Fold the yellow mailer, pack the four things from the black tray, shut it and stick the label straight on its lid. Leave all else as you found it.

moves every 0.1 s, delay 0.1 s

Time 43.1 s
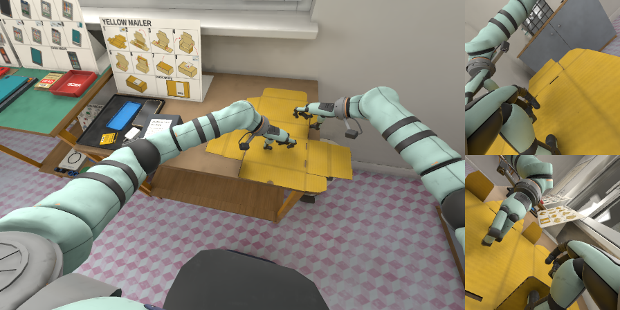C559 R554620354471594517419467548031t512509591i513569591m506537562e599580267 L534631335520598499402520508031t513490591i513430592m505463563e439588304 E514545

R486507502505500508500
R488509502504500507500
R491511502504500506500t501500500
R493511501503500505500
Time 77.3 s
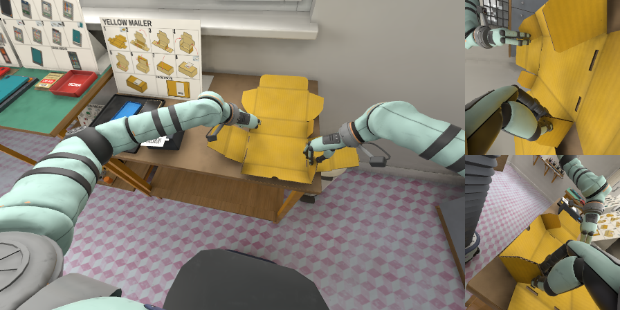C558 R555620316496599487404500528000t512532604i518541605m502542605e617564257 L509620354515578560402502522000t511466603i518457605m504456605e415578304 E514545

R501509506491500502500 L497507491511500498500
R501509505 L498507492
R502510504 L500507492m500513492
R501510504 L503508491
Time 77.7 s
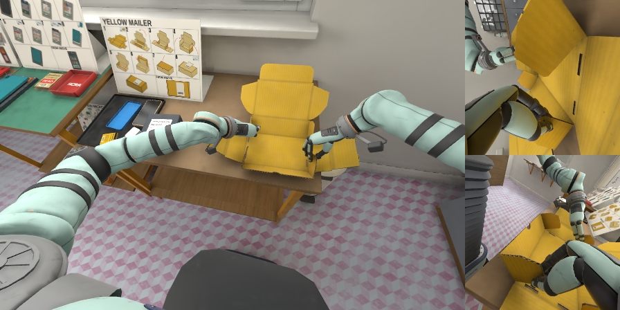C558 R555621319493596474404500528000t512532604i518541605m502542605e612566263 L509620350519567572403503522000t511466603i518457605m504456605e412586297 E514545

R501511505 L505509491
R502513505 L506511491
R501513503502500499500m503487492 L506512492
R501513502504500498500 L507512493t509471483i498523487m501511493
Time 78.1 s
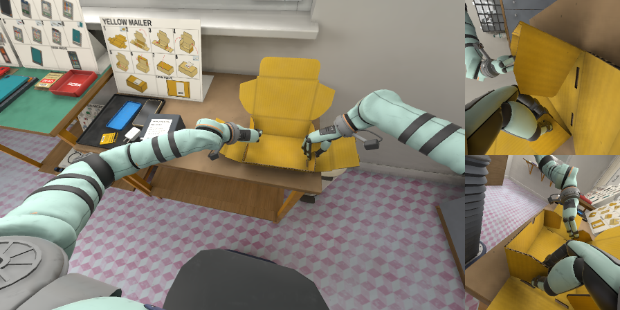C559 R556624322493596473404501528000t511532604i518541605m502543606e610567265 L511623346518566573403503522000t510466603i518456605m503457605e413590295 E514545

R501513502505500498500 L506513494
R501512502505500499500 L502512495
L501509497
hold
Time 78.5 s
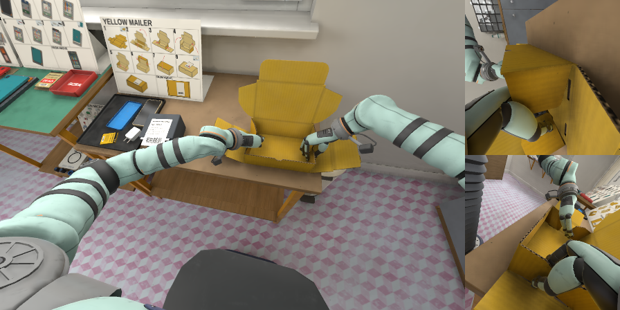C558 R556628324495598479404501528000t511532604i518540605m503543606e609570265 L512626344518566573402502522000t511466603i518456605m506457604e415593293 E514545

R501503499
Lt508469483m498511494
Rt505525488i498485492m501489493
Rt502509497i499495498m501496498
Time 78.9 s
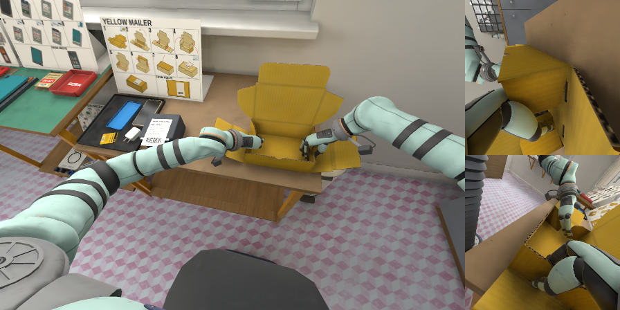C558 R556628324495598479404501528000t511532604i518540605m503543606e609570264 L512627344518566573402502522000t512466603i518456605m506458604e415593293 E514545

Rt500499500i500501500m499500500 L502505499t509469483m501508496
R501501499i500501500m497501500
R501501499t500499500i500502500m499502500 L501505499
Rt500499500i500502500m499504500 L501505499
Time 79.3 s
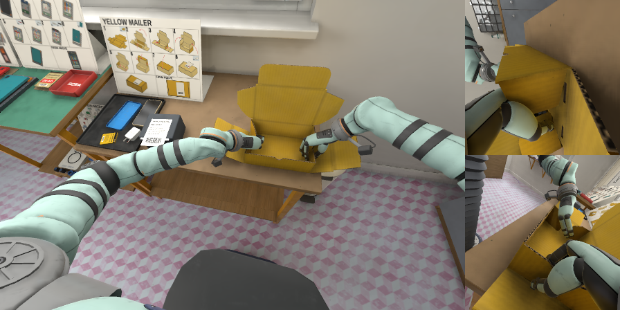C559 R556628324495598480404501528000t511530605i518542605m504543606e609570264 L513627344518566573402502522000t513466603i517456605m503458604e415594293 E514545

R501497499501500500500t500496500i500507500m499509500 L501505499
R501481498506499498500t501493500i500509500m499512500e508487497
R501463498511497497500t501495500m500507500 L500505500
R501455497513497497500t501499500m501502500
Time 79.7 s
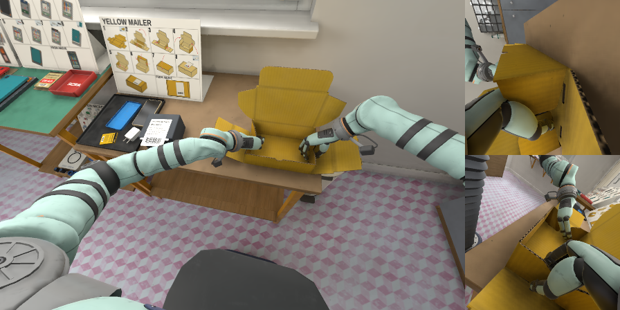C559 R556625324496599484404501527010t511526605i518547605m503551606e611567263 L513628343518567572402502522000t514466604i518456605m504458604e414593292 E514545

R504457497512497498500t501502500
R520465501508499502500 Lt506470483i498524486m500509495
R537475505503502506500
R546483504501502508500
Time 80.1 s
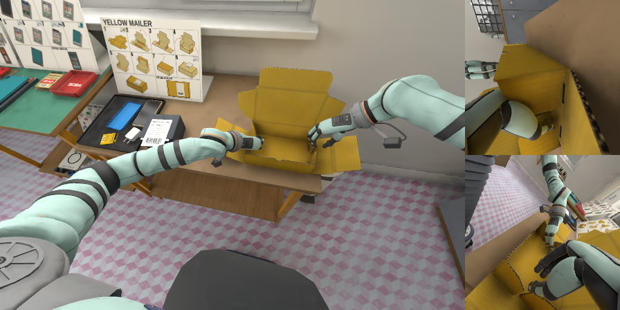C558 R560607324498600501403498524014t512525605i518552605m503553606e619558257 L513628344518567572403502522000t514466603i518456605m503458604e415593293 E514545

R548489501502502508500i500501501 Lm502507496
R548498496502501508500
R548506492502500508500e508505484
R548510491502500507500e505507487
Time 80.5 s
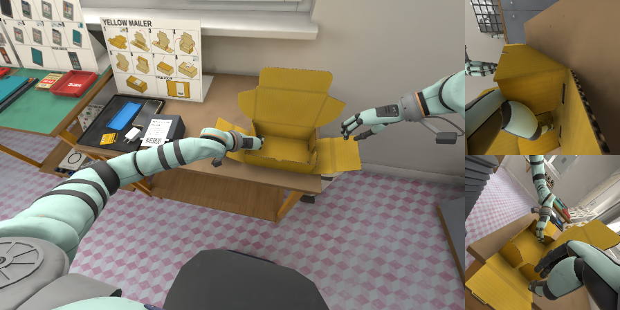C558 R580602325486599504405486526014t512526605i518553606m504553606e624558249 L512628344518567572402502522000t514466603i517456605m502458604e414593293 E514545

R544510491502500506500e501514491
R526506494501500504500e499513496
R508503498
R500500500
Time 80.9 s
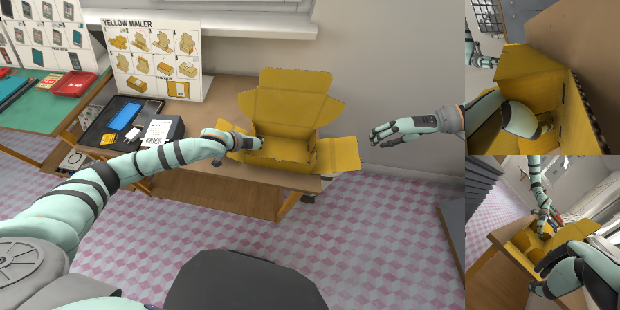C558 R598606321476597507406475526014t512526605i518553606m504553606e625562243 L512628344518567572403502522000t514466603i517456605m503458604e414593293 E514545

hold
hold
R500510496500501500500t500498500i500502500m500502500e498512497 Lt506471483m501509495
R501522492500503500500t500492500i500507500m500507500e498519493
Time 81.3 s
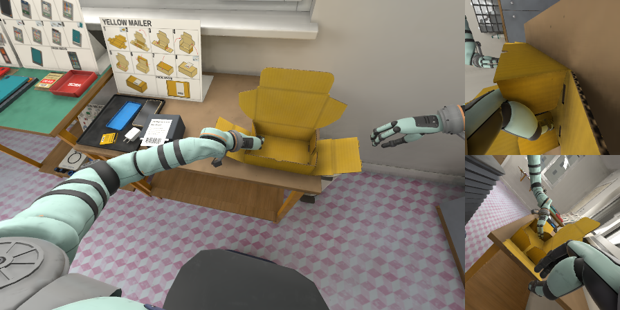C558 R598606321477597507406476526014t512526605i518553606m504553606e626562243 L513628343518567572403502522000t514466603i517456605m503458604e414593293 E514545

R501527491500503500500t500487500i500513500m500513500
R501525491500502500500t500485500i500515500m500514500
R499521494500502502500
R495515499501501505500i500505499
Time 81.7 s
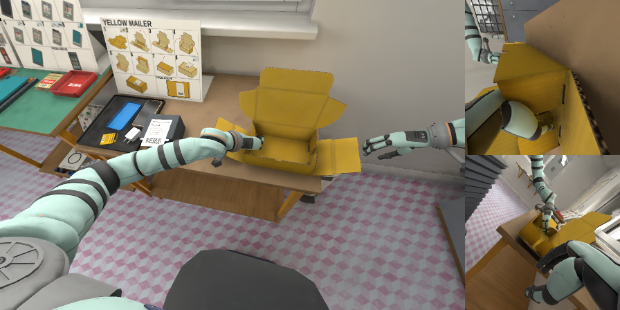C558 R599617318477597508407475529036t512515605i518564606m503564606e625570239 L513628344518567572403502522000t513465603i517456605m501458604e414593293 E514545

R489508503502500506500e491519503 Lt505471484i498525485
R484502504502500506500
R478493505502500505500m500502500
R473486506502500504500
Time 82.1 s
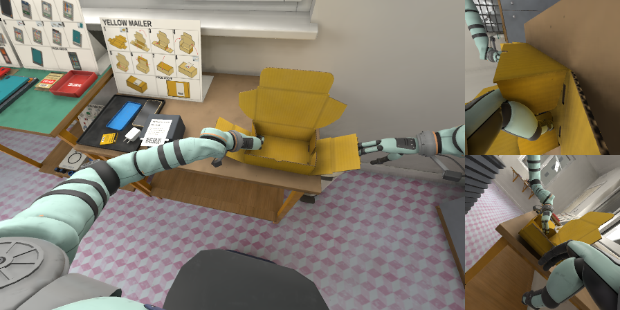C558 R594622319468594510410467529047t512509605i518569605m503569606e622576239 L512628344518567572403502522000t513466603i517456605m501458604e414593293 E514545

R472480506501500503500
R472477506m500501499
R471478507500500499500
R470482507499500497500
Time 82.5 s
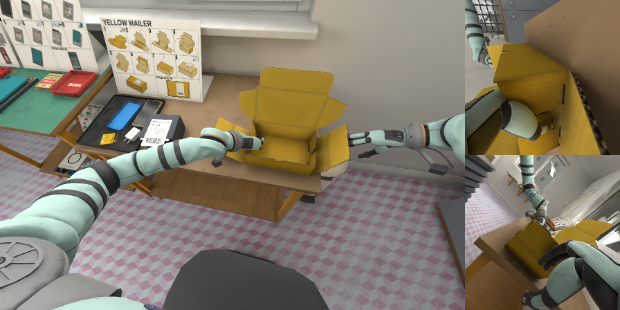C558 R582614321465593511412463529048t512509605i518569605m503570605e622576240 L513628344518567572403502522000t513466603i517456605m501458604e414593293 E514545

R469487507498500496500
R469490507499500495500
R470495507499500495500
R471499507498500494500m500501501
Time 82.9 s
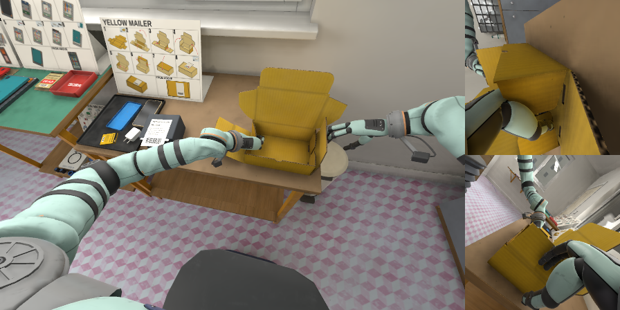C558 R569609325471595510410469529048t512509605i518569605m503570605e621573246 L513628344518567572403502522000t513466603i517456605m501458604e414593293 E514545

R473501506498499494500m500501501
R476504505498499493500
R480507505497500491500i500504501 Lt504471484i498526485
R485510504496501488500i500505501m500502501
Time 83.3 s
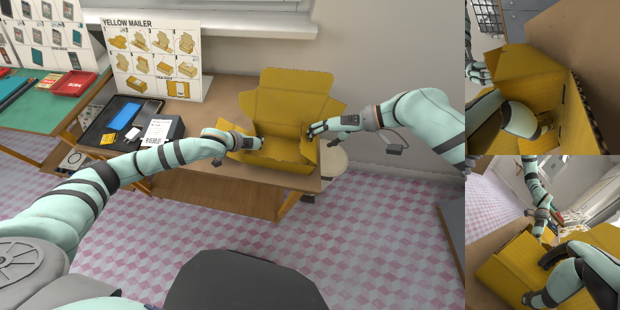C558 R558610327480598507407479529046t512509605i518566605m503569605e617572253 L513628344518567572403502522000t513466603i517456605m501458604e414593293 E514545

R490513502496500487500e491490517
R494515501496500488500i500503500m500501500
R497517501498500493500i500500499
R499517500i500499500
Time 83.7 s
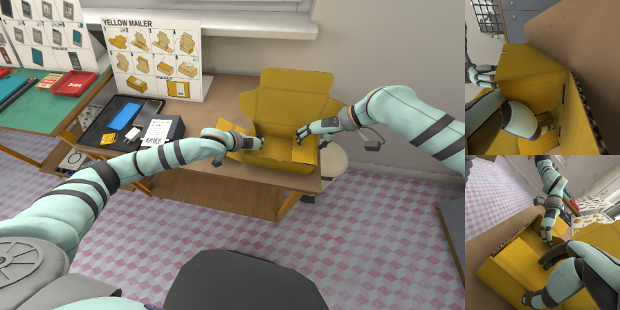C558 R554616328498600500405498531049t512509605i518571606m503570606e613569260 L513628344518567572403503522000t513466603i517456606m501458604e415593293 E514545

R500511499500500499500t500501500i500501500m500499500
Rt501506500i500498500m500498500
Rt501508500i500497500m500496500
Rm500497500
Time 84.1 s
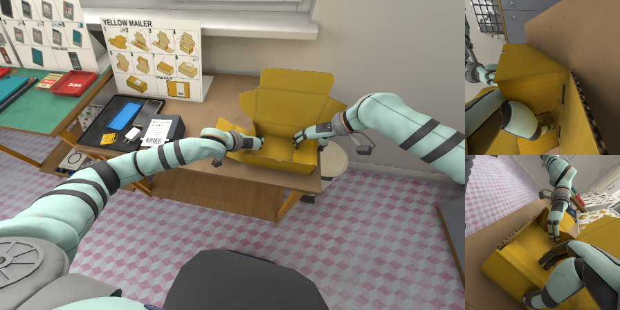C558 R554621328500600500405500531048t512509605i518571606m503570605e612571261 L513628344518567572403502522000t513466603i517456606m501458604e414593293 E514545

R500501500i500497500m500496500
R501504502500497500500t500507499m500495499
R503508503500495500500
R504510502500497500500t500508499i500498500m500496500 L500504501
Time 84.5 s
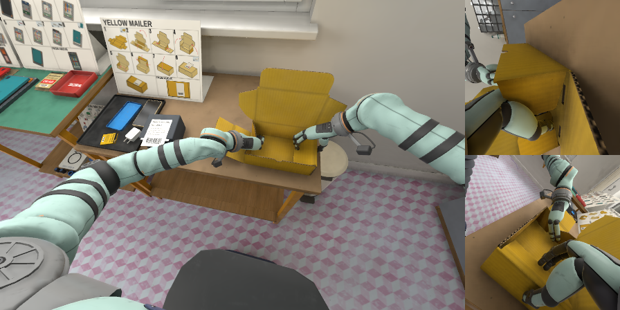C558 R554621329500600500404500529044t513511605i518568606m504569605e611571261 L513628344518567572403502522000t513466603i517456606m501458604e414593293 E514545

R503509500t500508499i500496499m500496500 Lt503472485i498526484m503510495
R503507499t500508499i500495499m500496500
R503505499t500508499i500494499m500495500
R503504499t500509499i500495500m500495500
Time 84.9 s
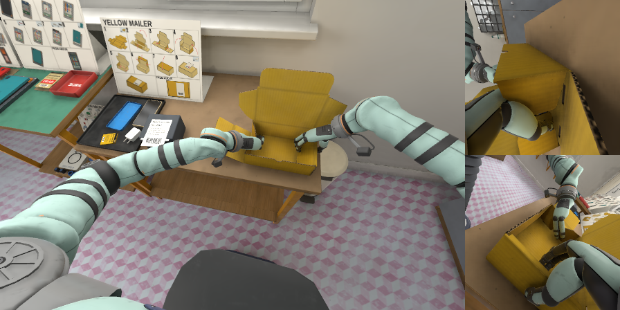C558 R556625329500600500403500526035t513517604i518564605m504565605e610573261 L513628344518567572403502522000t513466604i517456605m501458604e415593293 E514545

R503504499t500509499i500494500m500495500
R503503499t501510498i500494499m500495499
R502502499t501511498i500493499m500495499
R502502499t501511498i500493499m500494499
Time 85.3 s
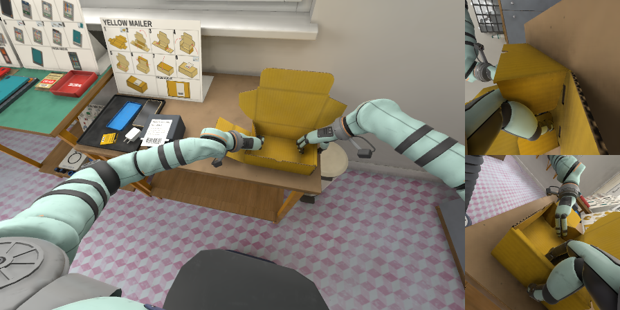C558 R557627329500600500403500526024t513523603i518559605m504560605e611574260 L513628344518567572403503522000t513466604i517456605m501458604e415593293 E514545

R502502499t501511497i500493498
R502503499t501512497i499491498m500493499
R503503499t501513496i499490497m500493498
Rt501514496m500492498
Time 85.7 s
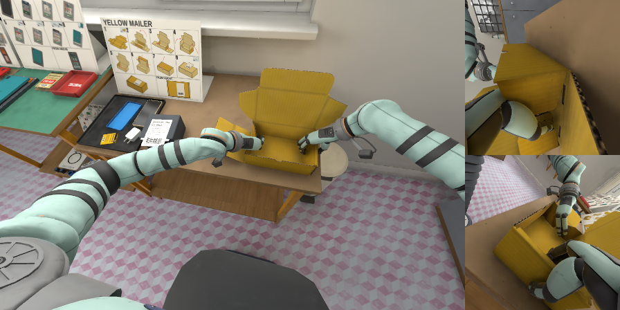C558 R558627329500600501403500526020t513525603i518558604m504558605e611574260 L513628344518567572403503522000t512466604i517456605m501458605e415593293 E514545

Rt501515496i500489498
hold
Rt502516495i500488497m500491498
Rt502517494i499487496m500490497
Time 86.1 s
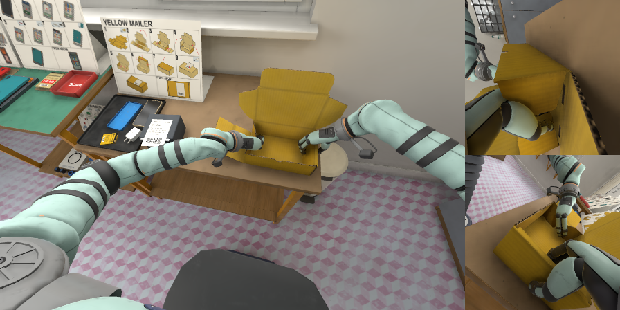C558 R558627329500600501403500526019t513526604i518558605m503558605e611574260 L513628344518567572403503522000t512466604i517456605m501458605e415593293 E514545

hold
R502504499t502519493i499486496
hold
R502503499t502520492i500487496m501491497 Lt503471484i498526484m503510494
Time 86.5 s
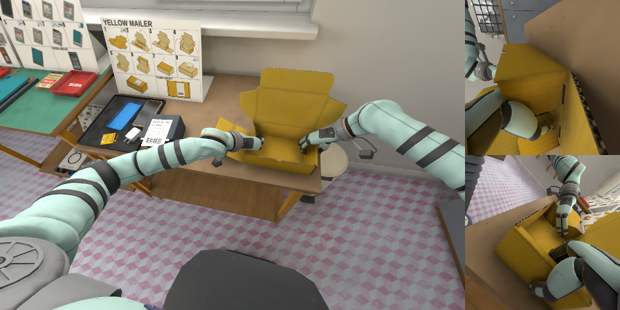C558 R558627329500600501403500526016t513527603i517555604m503556604e611574260 L513628344518567572403503522000t512466604i517456605m501458605e415593293 E514545

Rt503523491i500485495m501490497
hold
Rt503523490i500485495m500490497
Rt503524489i500486495m500491497
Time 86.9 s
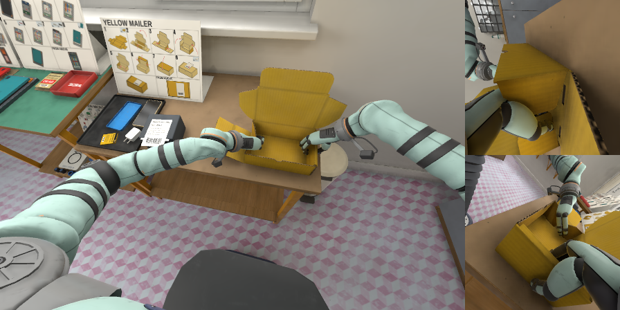C558 R559628329500600500403500526005t513532602i517548603m504550603e611574260 L513628344518567572403502522000t512466604i517456605m502458604e415593293 E514545

R499501500t503523489i499488495
Rt503524488i499487494m500493497
Rt503525487i499486494m500492497
hold
hold
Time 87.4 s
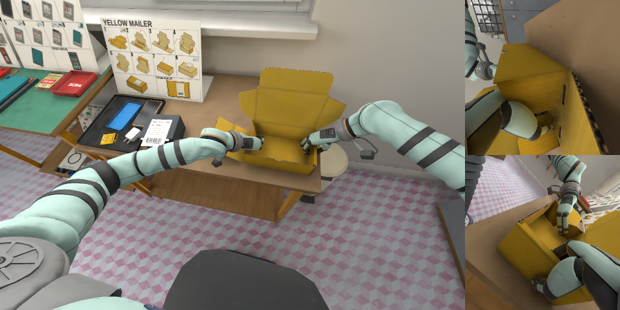C558 R559628329500600500403500526003t513532602i519548603m504549603e611574259 L513628344518567572402502522000t512466604i517456605m502458604e414593293 E514545

Rt502520492i498490496m500494498
Rt500507498i499497499m500498499
R499501500t500499500i500501500m500501500
R499501500i501501500m500502500
Rt500499499i501502500m500502500
Rt500499499i500503500m500503500
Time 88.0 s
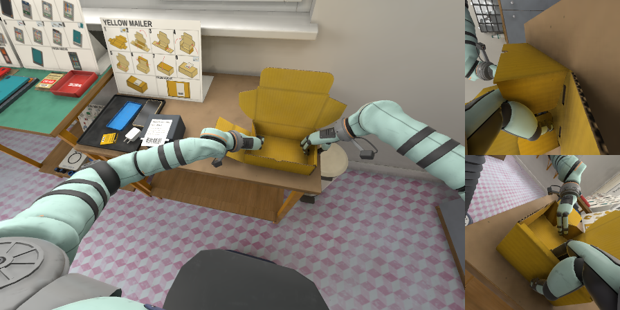C558 R559628329500600500403500526007t513529603i519549603m503550603e611574259 L513628344518567572403503522000t512466604i517456605m502458604e415593293 E514545

Rt500498500i500504500m500504500
Rt500498500i500502500m500503500 Lt502471484i498527483
Ri500499500
Rt500498500i500499500
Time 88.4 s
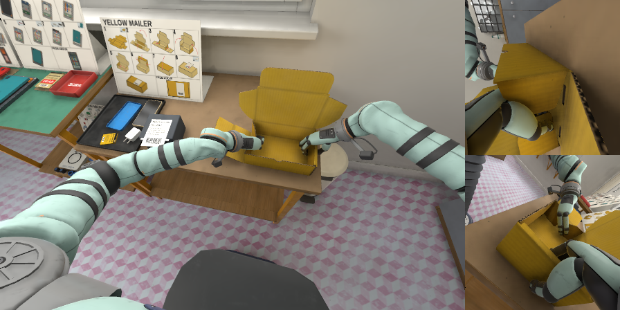C558 R559628328500600500403500526013t513527603i519553603m503554604e611575259 L513628343518567572403503522000t512466604i517456605m502458604e415593293 E514545

R500498500t500496501i500502501m500502501
Rt500496501i499504501m500503501
R499497499t500496501i499505501m500503501
R499490498t500497501m500502501
R499483498500500501500i500502501
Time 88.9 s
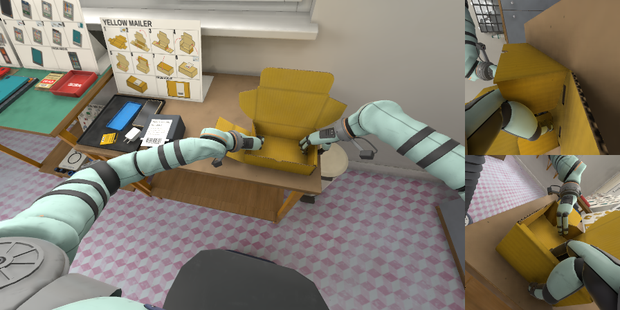C558 R558627328500600500403500526020t513523603i518555604m503556604e611574259 L513628343518567572403503522000t512466604i517456605m502458604e415593293 E514545

R500480498i500501501
R500478497500500502500
R501471494501500504500
R503467491501500505500
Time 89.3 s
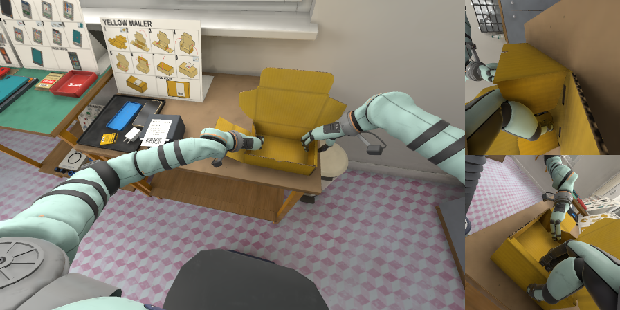C558 R558619327499600501403498526024t512521604i518557605m503558605e614570259 L513628343518567572403503522000t512466604i517456605m502458604e415593293 E514545

R508480493501500504500
R510496496
R507502498
hold
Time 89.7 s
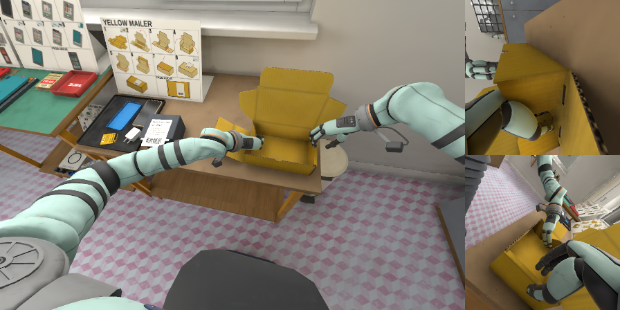C558 R561611325493600503404493526024t512521604i518557606m503558605e618567255 L513628344518567572403503522000t512466604i517456605m502458604e415593293 E514545

hold
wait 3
R500500500
hold
hold
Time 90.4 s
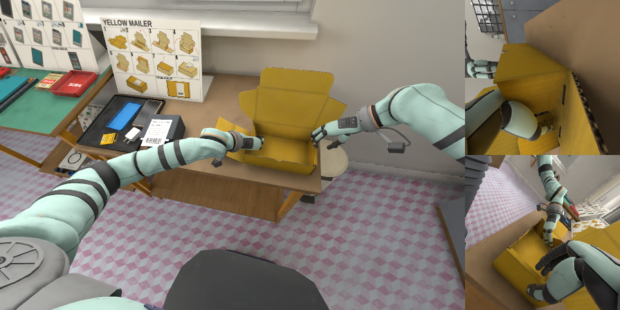C558 R562611325493600502404493526024t512521604i518557606m503558605e618568254 L513628344518567572403503522000t512466604i517456605m502458604e415593293 E514545

hold
R500503500
R500507499
R500508499
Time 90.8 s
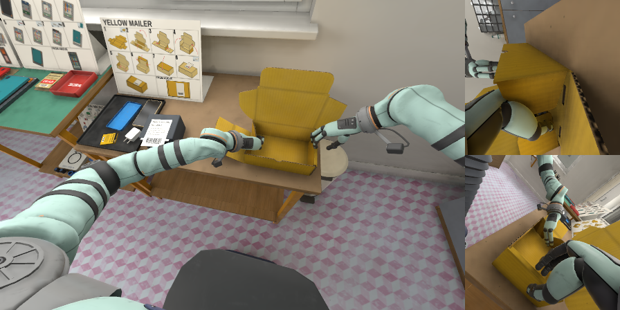C558 R562613325493600502404493526024t512521604i518557606m503558605e618568254 L513628344518567572403503522000t512466604i517456605m502458604e415593293 E514545

R500508499
R501510499m500501501
R501512499i500501500
R501512499m500503503
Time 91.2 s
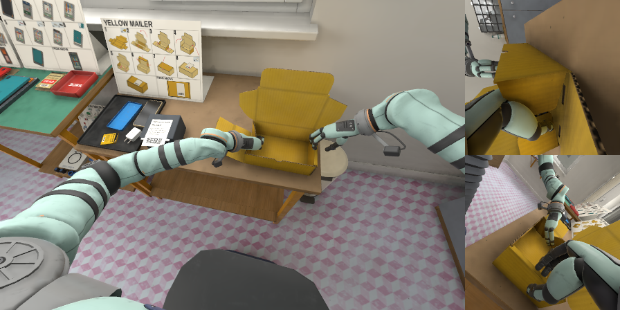C558 R562614325492600503404492526022t512521604i518557605m503555603e618570255 L513629344518567572403503522000t512466604i517456605m502458605e415594293 E514545

R502509499
R503501499m500504505
R503495499m500504505
R502498499m500505505
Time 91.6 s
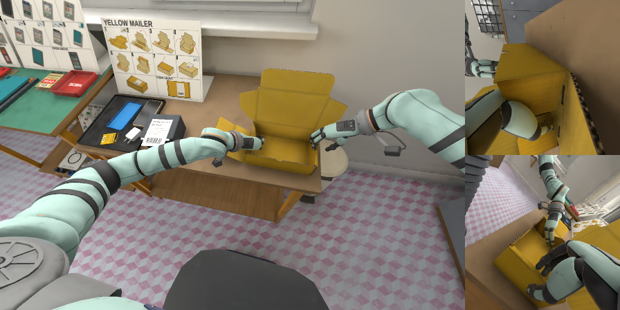C558 R562614325493600503404492526023t512521604i518558605m504556604e618570254 L513628344518568571403503522000t512466604i517456605m502458604e415593293 E514545

R501504499m500505504
hold
Rm500505503
hold
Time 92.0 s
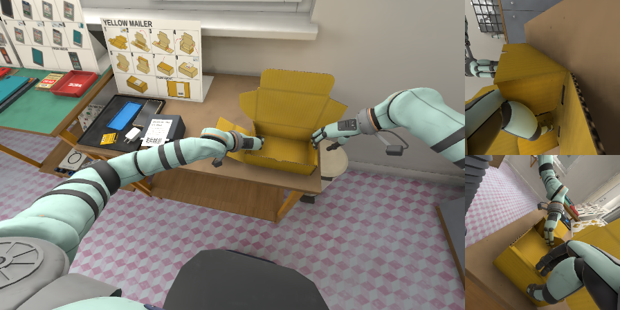C558 R562613325492600503404492526024t512521604i518558605m504557606e618569254 L513629344518567572403503522000t512466604i517456605m502458604e415593293 E514545

Rm499505502
Lt501478489i499521488m502508495
L499502501t500492497i499508497m501503499
Rm500505502 L499501501t500501500i500499500m500499500
R500505500 L500500501t500501500
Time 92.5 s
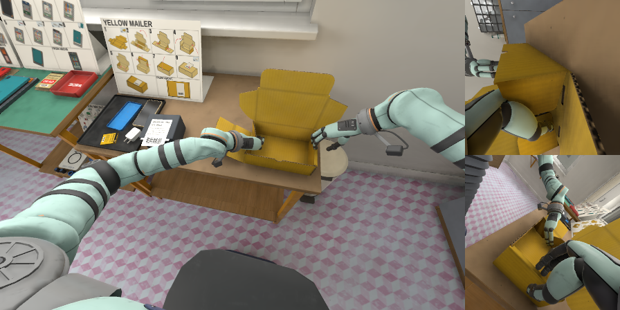C558 R562613325492600503404492526024t512521604i518558605m503557606e618569254 L513628344518568572403502522000t512467604i517456605m503458605e415593293 E514545

Rm500505502 L500499502t500501500i501498500m499498500
Rm499505502 L500499501t500502500i500498500m499498500
Rm499505502 L500496500500500500500t500505500i500494500m499492500
L500488499494500501500t500507500i500493499m501492500
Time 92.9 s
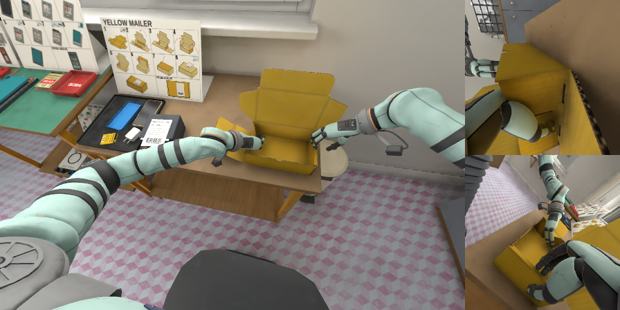C558 R562613325492600503404492526024t512521604i518558605m504557605e618569254 L513628344518567572403502522002t513469604i517453606m502456605e415593293 E514545

L500480499487500503500t500507500i500495499
R501504499499500499500 L499477498485500504500t500503500i500498500
L499475498484500504500m501499500
Rm499505502 L499475498483500504500
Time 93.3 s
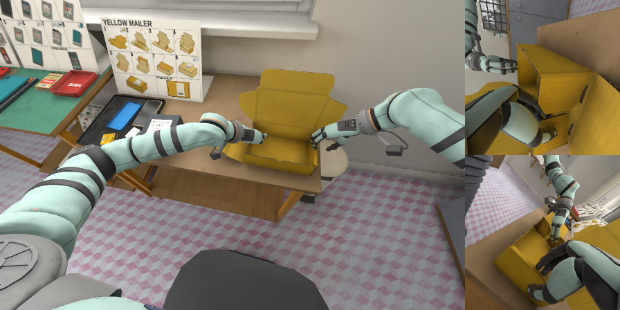C558 R562614324492600503404492526024t512521604i518558605m504558605e618569254 L512621343515578561402502522016t513476604i517447605m503448605e414584300 E514545

L499475498483500504500
L500476498484500505500t500499500
L497477499484500504500t500498500
Rm499505503 L485480502483500502500
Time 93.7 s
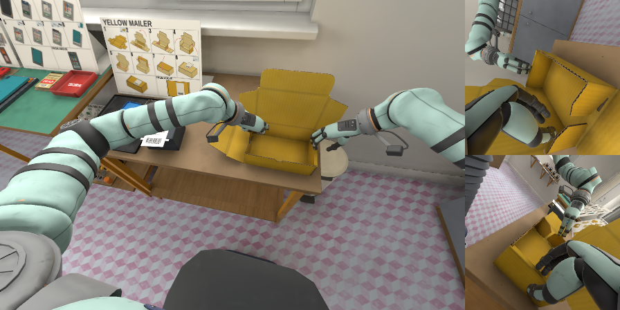C558 R562614324493600503404492526024t512521604i518558605m503558605e618569254 L512611341510591540402501521015t513476604i517448605m503448605e417571307 E514545

L472484505483500500500
L466486507483499499500
L465489508483499499500
Rm500504503 L464492508485500498500
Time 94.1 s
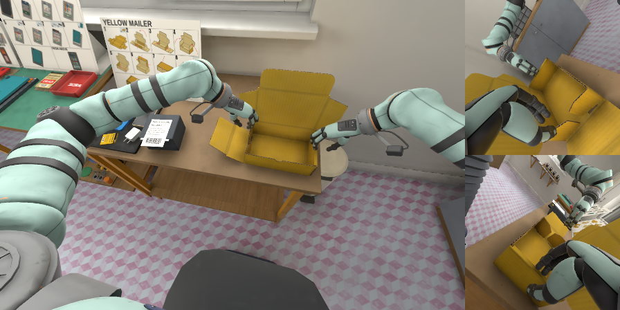C558 R562614324492600503404492526024t512521604i518558605m503558605e618569254 L502604342509598516402506520014t513474604i517448605m503448605e412564308 E514545

L462496509487500496500
L457502510492499495500
L454506511496500494500
L454509512498500493500
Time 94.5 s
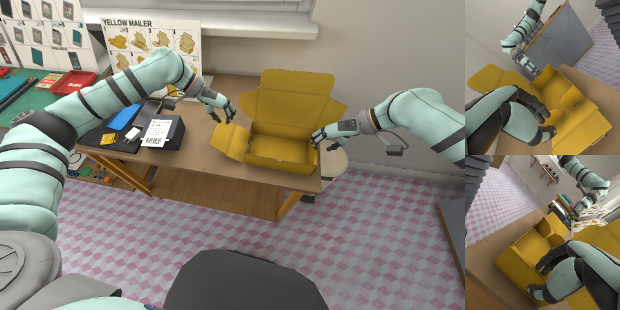C558 R562613324492600503404492526024t512521604i518558605m504558605e618569254 L485603345515599498403515517014t513474604i517448605m503448605e403563303 E514545

L457510511499500493500
L474506506499500496500
Rm499505503
hold
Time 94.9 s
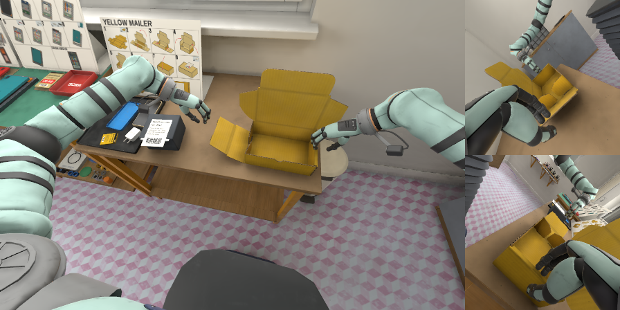C558 R562613324493600503404492526024t512521604i518558605m504557605e618569254 L468606349524597496405525517014t513474604i517448605m503448605e397566297 E514545

hold
Rm499506502
L500500500
R501502500 Lt500506501i501493500m500493501
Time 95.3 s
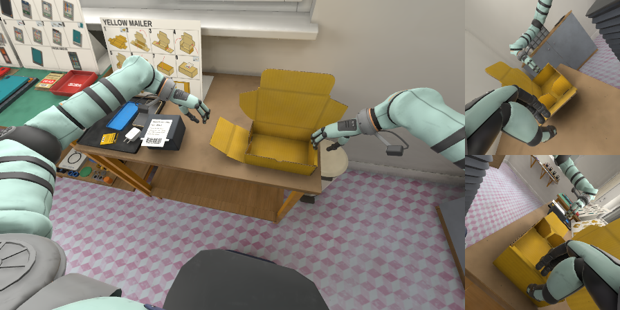C558 R562613324492600503404492526024t512521604i518558605m503558605e618569254 L468606349524597496405524517014t513474604i517448605m503448605e397566297 E514545

R501498500 Lt500512501i501488500m500488501
R501496499 L501510500t500516500i500484500m500485500
R502498498 L501531501m500488500
R502501498m501497499 L501537500500500499500
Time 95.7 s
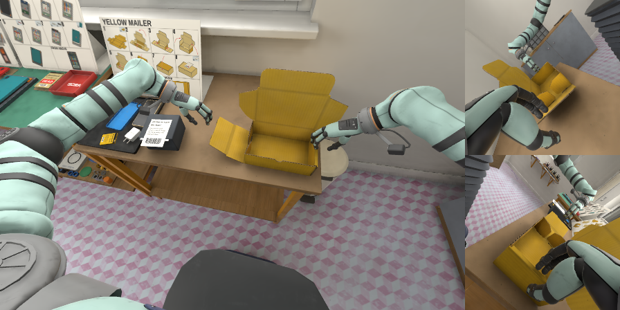C559 R562613324493600502404493526026t512521604i518558605m503563607e618568253 L468610350524597496405524517039t513486605i518434606m503435606e397567297 E514545

R501504499m501495498 L502526499500500496500m500497500
R500504499m501495498 L507513497499500494500
Rm500495498 L513506496499500494500
R501504499 L519499495499500494500
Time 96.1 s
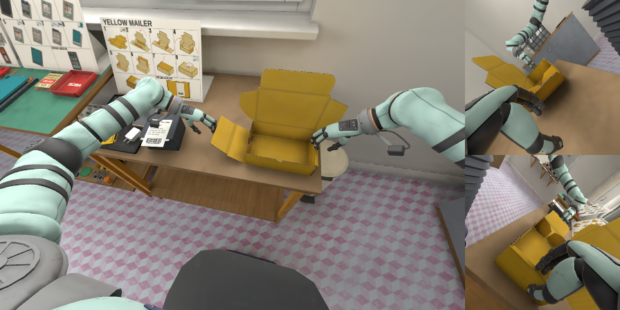C558 R563613324493600502404492526024t512521604i518557605m503560606e618569253 L471621349531595494407531517047t513490604i517431605m503431606e401575296 E514545

Rm500495498 L523493494499500495500
L524486493500500497500
Ri500503501 L526479493
R501504498i500504501 L528478492500500500500
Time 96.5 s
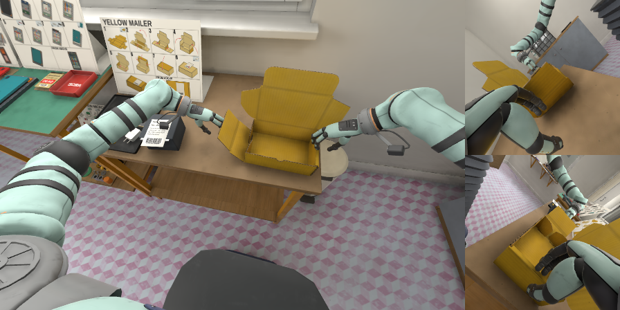C558 R563614324493600502404492526022t512521604i518555604m503558605e618569253 L481617347536593494409537517047t513491604i517431605m503431606e403578297 E514545

Ri499505501m500496499 L529481491500500502500m501499499
Ri500506502 L530484491501500504500e511490513
Ri500507502m501497500 L531488492501500505500e514490513
Ri500509503 L530493492501500505500m500499500e517494513
